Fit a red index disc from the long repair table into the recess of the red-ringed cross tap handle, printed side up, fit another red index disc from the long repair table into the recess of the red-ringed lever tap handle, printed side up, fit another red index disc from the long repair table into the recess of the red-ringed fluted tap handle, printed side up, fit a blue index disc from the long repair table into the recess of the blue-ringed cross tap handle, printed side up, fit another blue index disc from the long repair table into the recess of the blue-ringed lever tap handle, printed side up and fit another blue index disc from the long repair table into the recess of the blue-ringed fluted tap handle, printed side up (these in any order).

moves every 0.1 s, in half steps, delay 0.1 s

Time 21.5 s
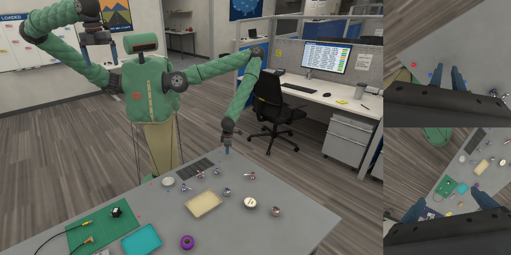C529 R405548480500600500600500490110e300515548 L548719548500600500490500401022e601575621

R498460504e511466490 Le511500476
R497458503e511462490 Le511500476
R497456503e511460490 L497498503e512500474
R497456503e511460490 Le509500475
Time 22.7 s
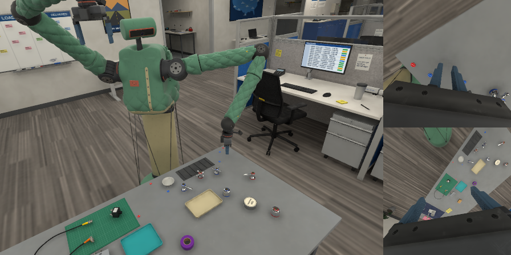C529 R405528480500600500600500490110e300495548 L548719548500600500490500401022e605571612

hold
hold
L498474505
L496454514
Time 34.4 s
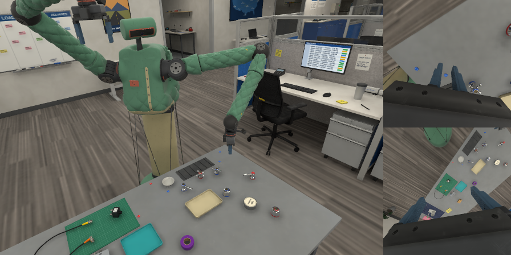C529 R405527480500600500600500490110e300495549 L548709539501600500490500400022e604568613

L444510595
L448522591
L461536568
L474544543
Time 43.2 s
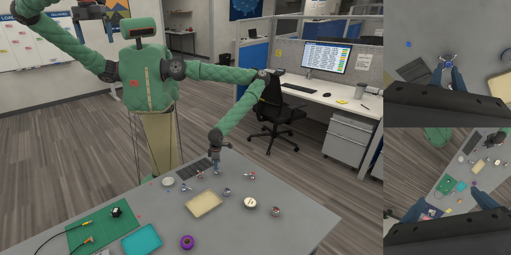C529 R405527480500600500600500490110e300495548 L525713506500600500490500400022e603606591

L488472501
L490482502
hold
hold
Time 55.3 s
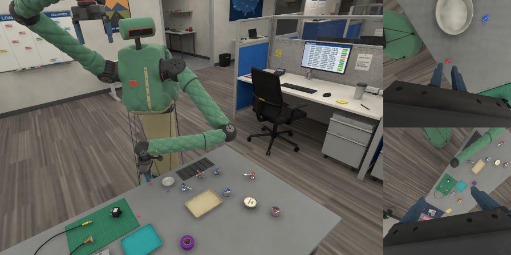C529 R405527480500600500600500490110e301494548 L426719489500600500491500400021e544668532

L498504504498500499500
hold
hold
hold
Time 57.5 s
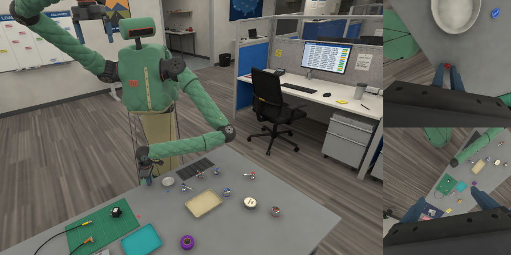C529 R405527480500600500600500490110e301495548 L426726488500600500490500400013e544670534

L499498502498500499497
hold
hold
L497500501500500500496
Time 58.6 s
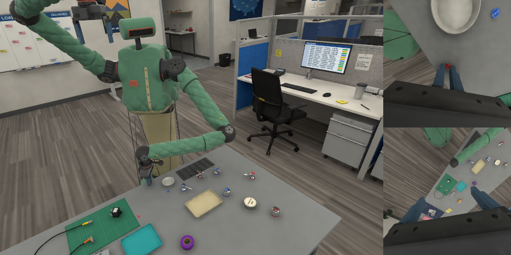C529 R405527480500600500600500490110e301494548 L426726488500600500490500400013e544670534

L505456502
L522434505
L542426508
L571438512
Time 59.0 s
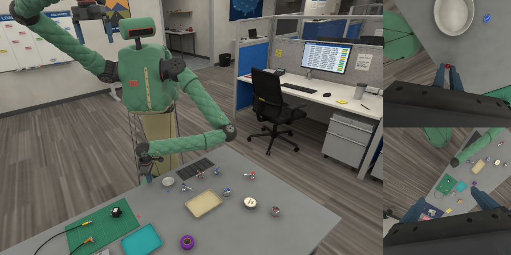C529 R405527480500600500600500490110e301494548 L430716489500600499490499400013e549665534

L592460515
L604480518
L604492516
L604498516
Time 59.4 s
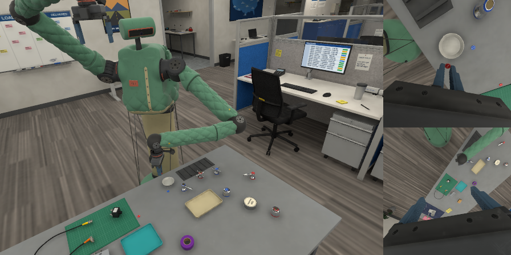C529 R406527480500600500600500490110e300494549 L449709492500600500490500400013e566655545

L607498515
L604498518
L604498516
L609498516
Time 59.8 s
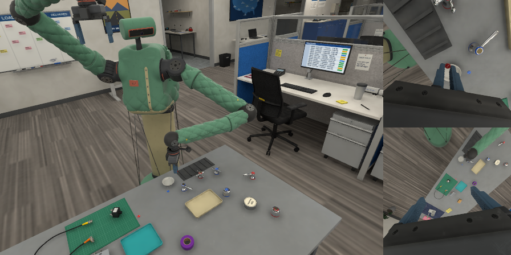C529 R405527480500600500600500490110e300495548 L472709495500600500490500400013e583642560

L604498516
L590500514
L571506512
L544508509
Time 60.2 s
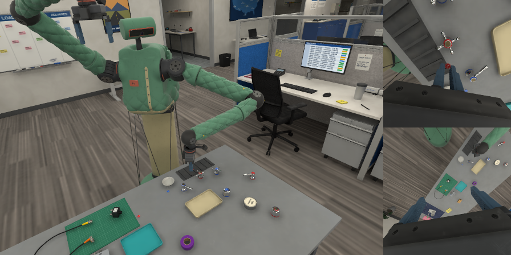C529 R406527480500600500600500490110e300495548 L493710498500600500490500400013e593629572

L524508506
L509504504
L502502501
hold
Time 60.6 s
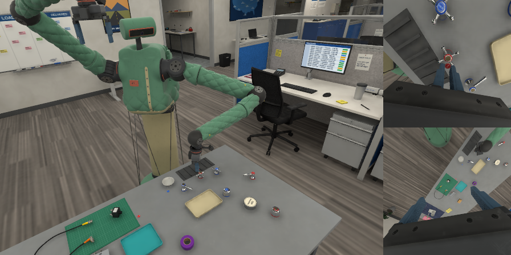C529 R405527480500600500600500490110e300495548 L498712498500600500490500400013e594627574

hold
L498496504
hold
hold
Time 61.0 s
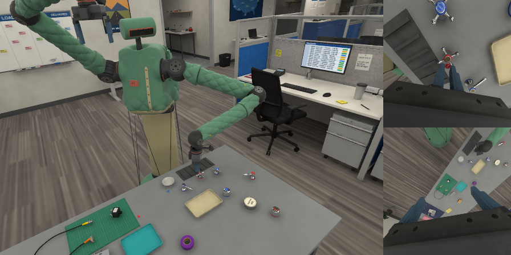C529 R406527480500600500600500490110e300495548 L498712498500600500490500400013e594627574

L499496502
L499498502
L504504500
L511510500
L511512500
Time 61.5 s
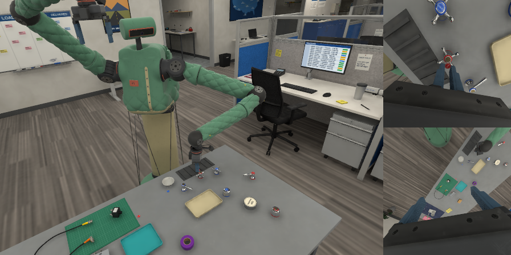C529 R405527480500600500600500490110e300495548 L498713498500600500490500400013e594627575

L508510501
L503506503
L499504502
L497502501
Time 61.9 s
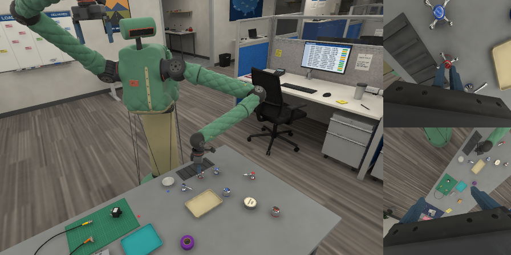C529 R406527480500600500600500490110e300495548 L500715498500600500490500400013e595627575

L499500502500500500510
L499498502500500500504
hold
L498496504500500500497
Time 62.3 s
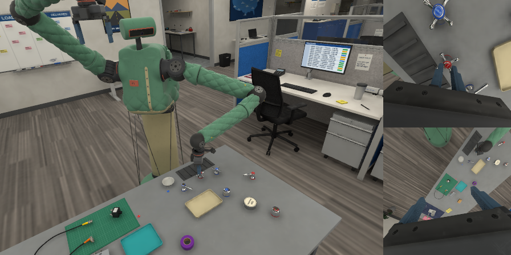C529 R405527480500600500600500490110e300495548 L500716498500600500490500400017e594628575

hold
hold
L498498505498500499497
L499498506
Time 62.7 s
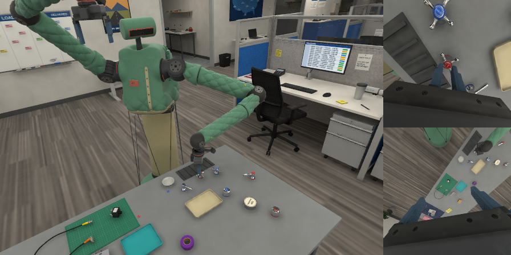C529 R405527480500600500600500490110e300495548 L500716498500600500490500400020e595628575

L499496506
L498494504
L498490504500500500505
L497480501
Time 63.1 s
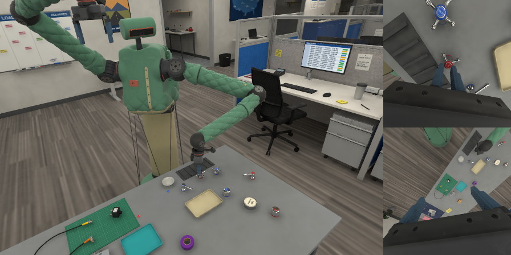C529 R405527480500600500600500490110e300495548 L500716499500600499490499400017e595627576

L496472498
L492470499
L488472501e494498484
L490482502
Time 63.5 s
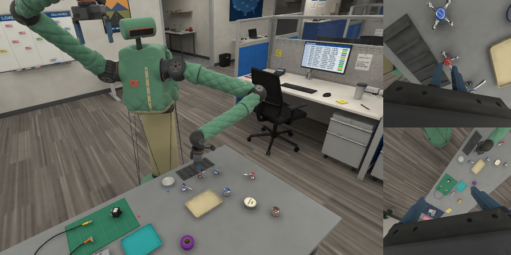C529 R405527480500600500600500490110e300495548 L499711499500600499491499400022e595625575

hold
hold
L482494492
L461494480
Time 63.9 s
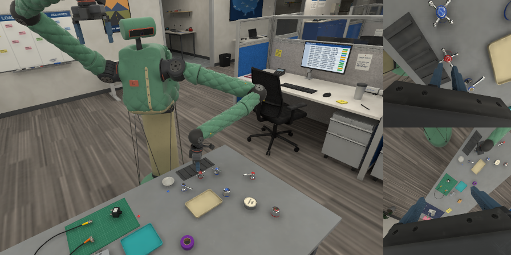C529 R405527480500600500600500490110e300495548 L498710498500600500491500400022e595626574

L439494466
L423496456
L412496452
L407496449
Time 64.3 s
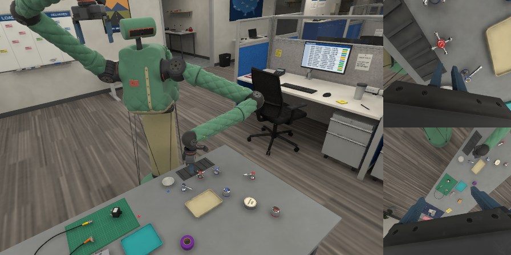C529 R405527480500600500600500490110e300495548 L485709490500600500490500400022e585638561

L407498449
L407498449
L406508451
L414522452
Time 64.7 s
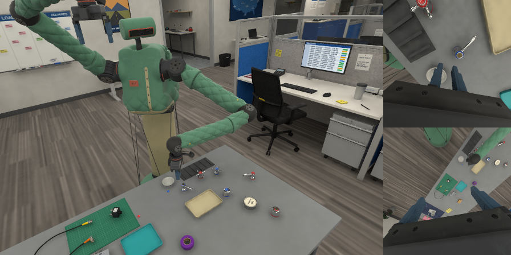C529 R405527480500600500600500490110e300495548 L466709479500600500490500400022e570650545

L432538465500500500500
L462544478
L482536492
L494522499
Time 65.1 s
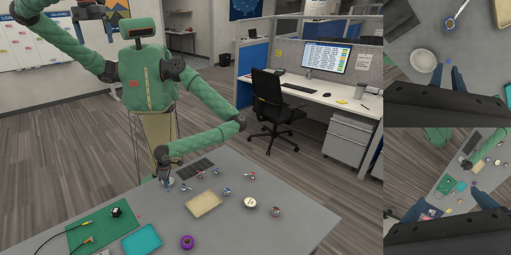C529 R405527480500600500600500490110e300495548 L454718472500600500490500400022e560657539

L497510503
L497504503
L497500501
hold
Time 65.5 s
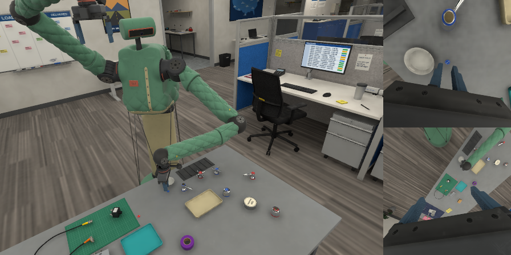C529 R406527480500600500600500490110e300495549 L453721472500600500490500400022e560658539

hold
hold
hold
L500506504
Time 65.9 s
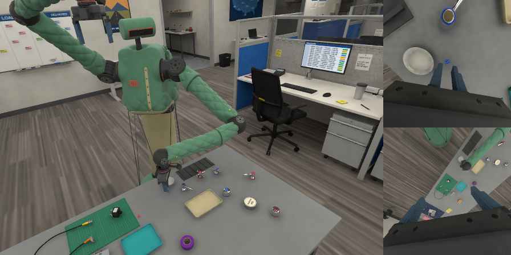C529 R405527480500600500600500490110e300495548 L453721472500600500490500400022e560658539

L499516502
L499518502
L499514502e492502494
L499508502
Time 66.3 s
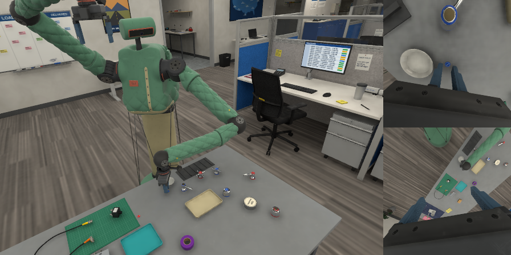C529 R405527480500600500600500490110e300495548 L453725472500600500490500400022e559659540

L498504499
L499502502
L499500502
L499498502500500500497
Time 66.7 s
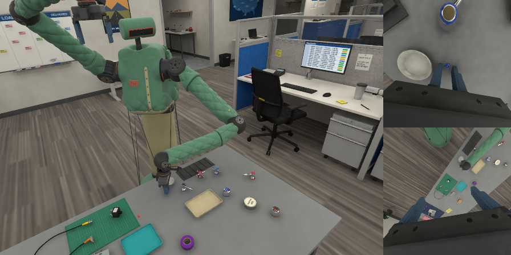C529 R405527480500600500600500490110e300495548 L454726472500600500490500400022e559659540

hold
L499498502500500500497
hold
L499498502498500499497
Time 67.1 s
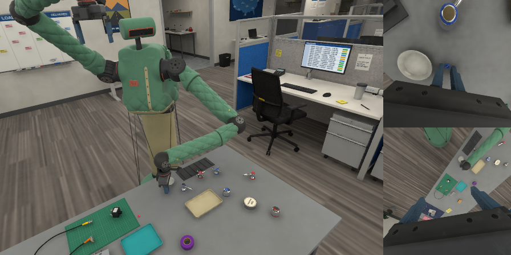C529 R405527480500600500600500490110e300495548 L454726472500600500490500400016e559659540

hold
L498498504500500500497
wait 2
L497498501500500500496
L497498501500500500508
hold
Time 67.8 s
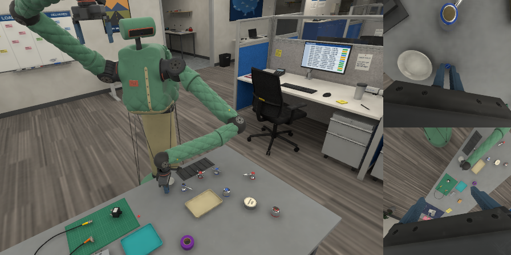C529 R405527480500600500600500490110e300495548 L453726472500600500491500400013e559659540

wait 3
L499480502
L501460503498496499500
L511438505500492500500
L524426506500488500500
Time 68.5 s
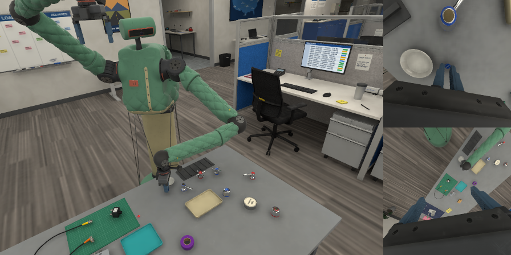C529 R405527480500600500600500490110e300495548 L454721472500600499492499400013e561657540

L550436507500488500500
L570456510500488500500
L572480511501488498500
L559496509501490498500
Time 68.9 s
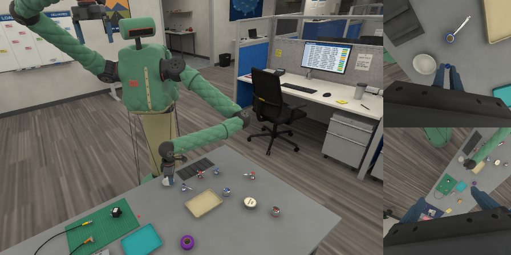C529 R405527480500600500600500490110e300495548 L466710473500600499501499400013e571649546

L537506506500492500500
L521508503
L508504501
L501500503
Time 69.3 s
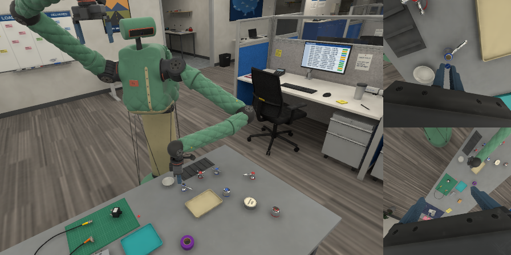C529 R405527480500600500600500490110e300495548 L473711474500600500506500400013e574648549

hold
hold
hold
L499498502500498500500
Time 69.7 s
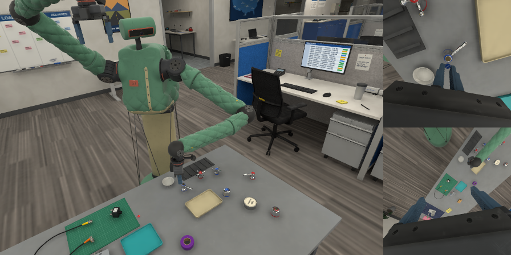C529 R405527480500600500600500490110e300495548 L473711474500600500506500400013e574648550

hold
hold
L504502502
L510510502
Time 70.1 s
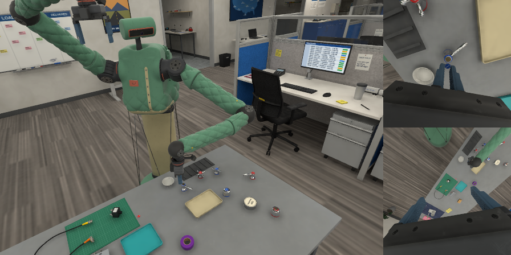C529 R405527480500600500600500490110e300495548 L473712474500600500507500400013e574648550

L512512503
L509512504
L505508502
L499504502
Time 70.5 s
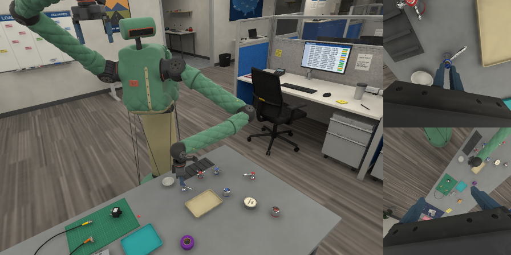C529 R405527480500600500600500490110e300495548 L476715474500600500507500400013e575648551

L497502501
L497500501500500500510
L499498502500500500504
hold
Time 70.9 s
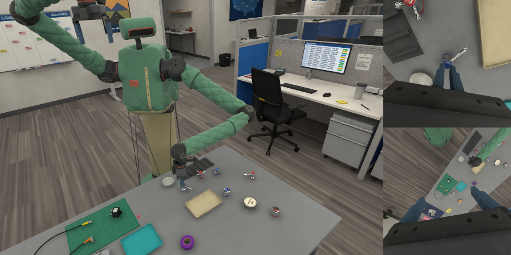C529 R405527480500600500600500490110e300495548 L476716474500600500507500400023e575648551

L498496505
L498496505
L499496506
L499496506
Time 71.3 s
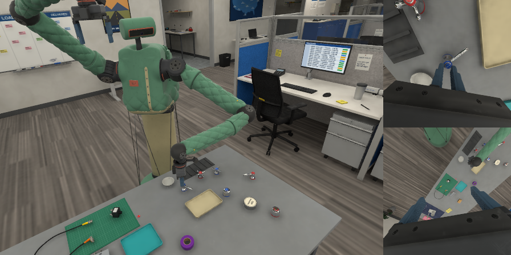C529 R405527480500600500600500490110e300495548 L476716475500600500507500400017e575648552

L498494505
L497490503500500500505
L498480499
L498472499
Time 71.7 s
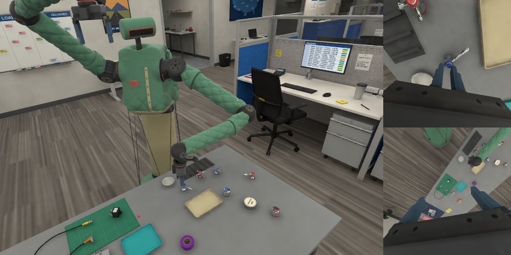C529 R405527480500600500600500490110e300495548 L476715475500600500507500400017e575647552

L494470499
L489472500
L491482500
hold
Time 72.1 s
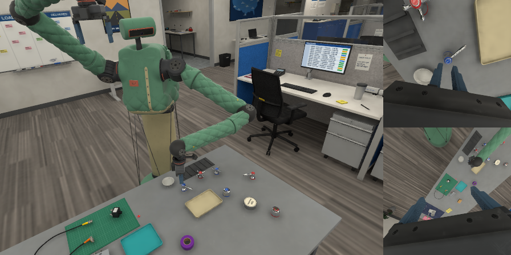C529 R405527480500600500600500490110e300495548 L475709474500600500507500400022e575646550

hold
L483496488
L464496473500496500500
L443498457500490500500
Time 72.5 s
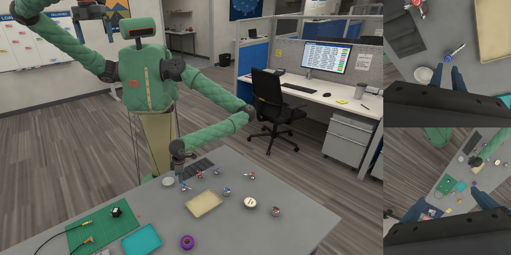C529 R406527480500600500600500490110e300495548 L472709473500600500507500400022e572648547

L430498446498486499500
R497498503 L420496440498486499500
L415496435500486500500e413528426
L415496435500484500500
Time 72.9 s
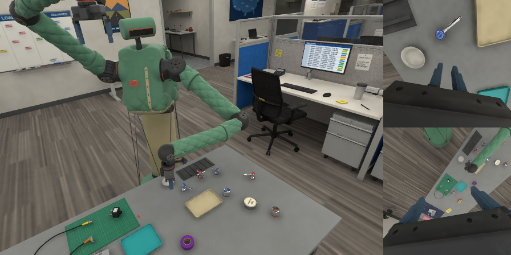C529 R405527480500600500600500490110e300495548 L458709461500600500517500401022e557655534

L416494433498484499500
L415496435498484499500
L415498435498484499500
L418504434498486499500
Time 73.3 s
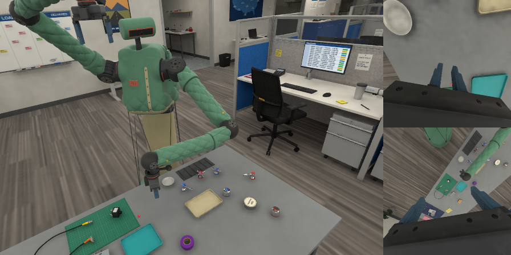C529 R405527480500600500600500490110e300495548 L440709446500600500528500404022e538659521

L421512438500486500500
L436526451499486502500
L458534468497488501500
L481534485498490499500
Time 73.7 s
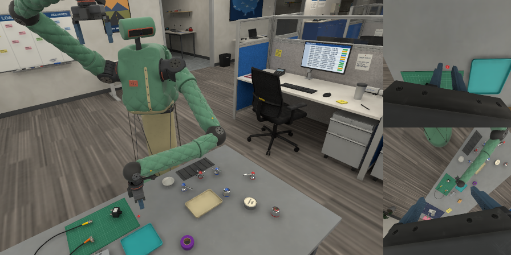C529 R405528480500600500600500490110e301494548 L425714434500600501538501407022e522663514

L493522497498494499500
L499510502
L499502502
L499500502
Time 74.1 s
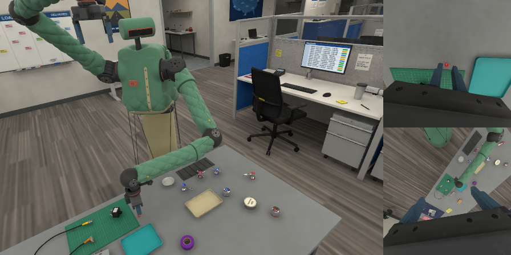C529 R405527480500600500600500490110e300494549 L424718433500600500541500409022e521664514

hold
hold
hold
hold
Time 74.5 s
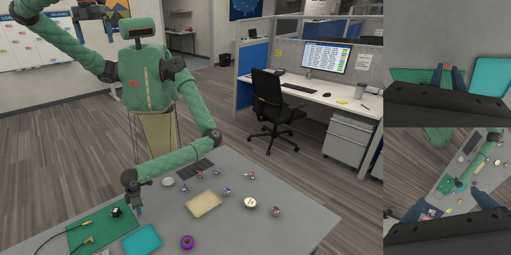C529 R405527480500600500600500490110e300494548 L424719433500600500541500409022e521664514

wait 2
L499514502
L499530502
L499528502
L499516502
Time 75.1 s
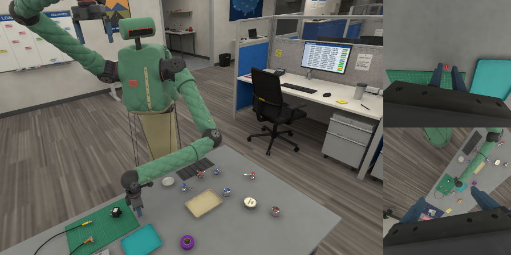C529 R405527480500600500600500490110e300494548 L424723433500600500541500409022e520666515

L499510502
L499506502
L499502502
L499500502
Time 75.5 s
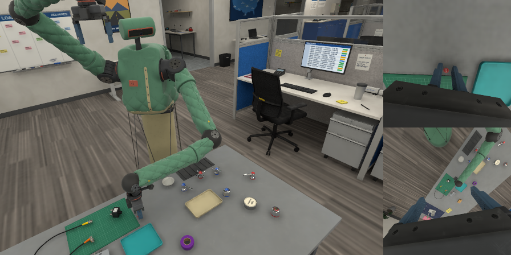C529 R405527480500600500600500490110e300494548 L424725432500600500541500409022e520666515

L498500504500500500497
L499498502500500500496
hold
hold
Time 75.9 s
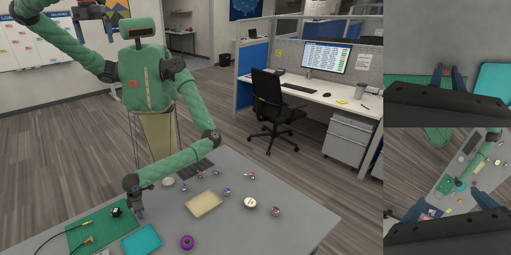C529 R405527480500600500600500490110e300494548 L424726432500600500541500409018e520667515

L499498502500500500497
hold
L499498502498500499497
hold
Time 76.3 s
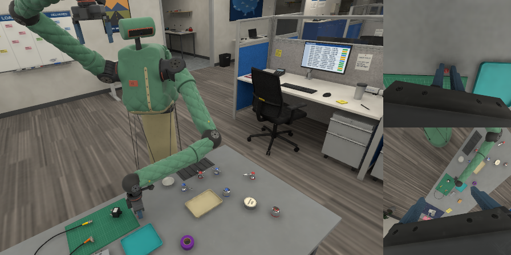C529 R405527480500600500600500490110e300494548 L424726432500600500541500409013e520667516

hold
hold
L501476503
L505454502
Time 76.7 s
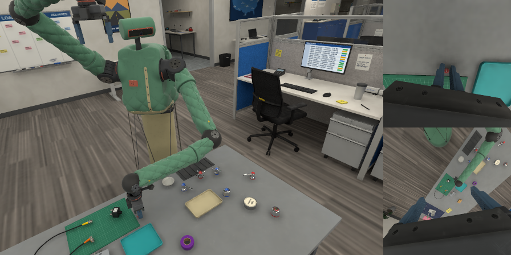C529 R405527480500600500600500490110e300495548 L424725433500600500541500409013e520666515

L526430501
L549424503e536466494
L580436499
L600460497
